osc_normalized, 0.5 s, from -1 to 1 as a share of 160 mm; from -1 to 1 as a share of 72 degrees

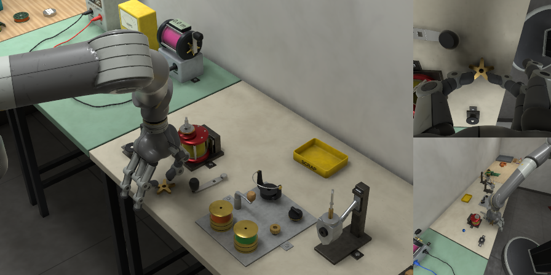R 517 -180 18, 0 0 -100, -94 35 0, 26, tips 0 -28 158, 30 94 177, 0 21 161, -30 95 176. Camera -539 -1030 1159, 67 45 -60, 53 -85 -4

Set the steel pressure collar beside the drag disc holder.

[0.160, 0.002, 0.575, 0.000, 0.000, 0.000, 0.63, 0.000, 0.016, -0.001, 0.000, 0.169, -0.109, 0.000, 0.006, -0.006, 0.000, 0.168, -0.106]
